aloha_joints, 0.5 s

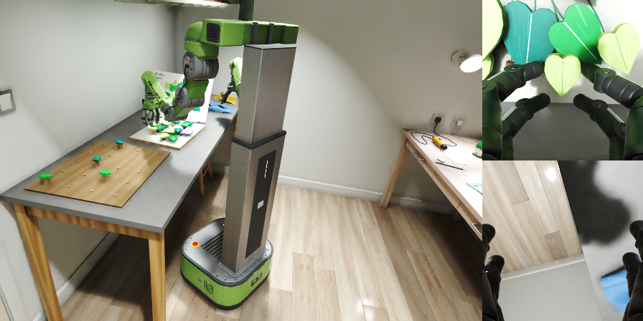R joints 35 -19 82 53 112 157 63, 410 -430 135, 0 1 -100, 97 24 0, 126, tips 18 -74 147, 18 74 147, -18 74 147, -18 -74 147. L joints -12 27 11 74 121 147 67, 579 91 63, 1 0 -100, -41 91 -1, 35, tips 18 25 147, 18 -26 147, -18 -21 146, -18 20 146. Torso joints 701. Base. Camera -820 1069 714, 53 -72 -45, -77 -63 10
[-0.210, 0.478, 0.196, 1.299, 2.104, 2.567, 1.170, 0.28, 0.018, 0.025, 0.147, 0.018, -0.026, 0.147, -0.018, -0.021, 0.146, -0.018, 0.020, 0.146, 0.619, -0.329, 1.434, 0.923, 1.957, 2.747, 1.096, 1.00, 0.018, -0.074, 0.147, 0.018, 0.074, 0.147, -0.018, 0.074, 0.147, -0.018, -0.074, 0.147, 0.701, 0.000, 0.000, 0.000]

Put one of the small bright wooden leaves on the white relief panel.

[-0.180, 0.403, 0.312, 1.320, 1.976, 2.719, 1.012, 0.35, 0.018, 0.029, 0.147, 0.018, -0.030, 0.147, -0.018, -0.030, 0.146, -0.018, 0.029, 0.147, 0.619, -0.331, 1.436, 0.924, 1.957, 2.747, 1.096, 1.00, 0.018, -0.074, 0.147, 0.018, 0.074, 0.147, -0.018, 0.074, 0.147, -0.018, -0.074, 0.147, 0.701, 0.000, 0.000, 0.000]
